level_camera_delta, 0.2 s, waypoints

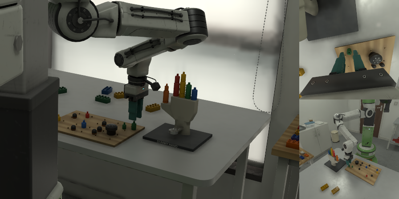R -16 585 1688, 0 100 0, -48 0 -88, 27. Base. Camera 651, 2 29 96, 100 -6 0

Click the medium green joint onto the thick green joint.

R500504500 B500500500
